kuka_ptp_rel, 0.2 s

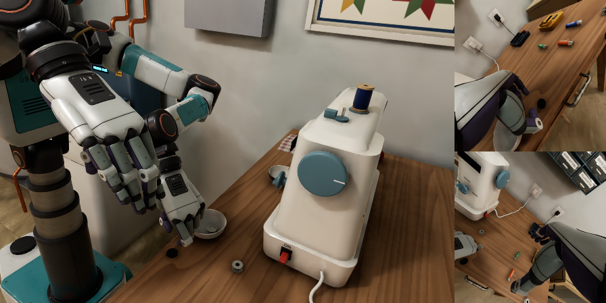R joints 85 46 -52 108 59 -98 48, 583 -194 255, 0 0 -100, 100 0 0, 93, tips 15 -10 122, 21 103 119, 4 105 123, -13 105 119, -28 101 98. L joints 76 21 -80 101 40 -74 58, 558 -64 33, 0 0 -100, -93 38 0, 14, tips 17 -24 104, 17 -71 105, 6 -36 86, -8 -31 78, -19 -32 71. Torso joints 308. Camera 850 -408 470, -42 78 -46, 86 51 6

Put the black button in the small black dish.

R: PTP_REL {A1 -0.02, A2 0.06, A3 0.03, A4 0.05, A5 0.03, A6 0.02, A7 0.00}
L: PTP_REL {A1 -1.13, A2 -0.24, A3 -0.66, A4 -0.94, A5 -0.37, A6 2.66, A7 -1.98}
L: GRIP(14.0)
